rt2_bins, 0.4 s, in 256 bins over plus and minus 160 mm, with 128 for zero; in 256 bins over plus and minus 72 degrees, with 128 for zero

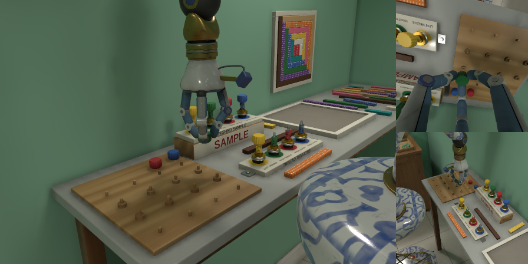R 449 119 99, 0 0 -100, 15 99 0, 21, tips 0 -18 146, 16 9 146, -17 9 146. Base. Camera -80 468 314, 80 -51 -32, -54 -84 -4

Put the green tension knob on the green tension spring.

0 122 57 128 128 128 119 244 128 128 128 128 128 128 128 128 128 128 128 128
